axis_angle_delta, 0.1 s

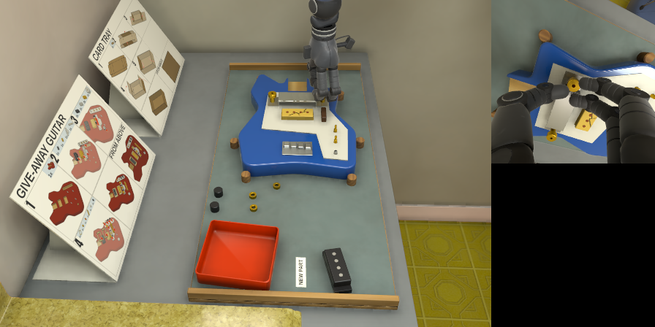R 755 -410 82, -1 0 -100, -56 83 1, 7, tips 0 -18 159, 15 18 161, -15 4 157. Base. Camera 490 762 911, 29 -68 -67, -93 -35 -5

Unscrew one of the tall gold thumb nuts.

position: -0.2 0.2 -0.1; rotation: 0.00 0.00 1.00 24.5; gripper: 0.0; thumb: 0.0 0.7 -0.4; index: 0.0 -0.8 -0.3; middle: 0.0 -0.1 0.0
base: 0.0 0.0 0.0
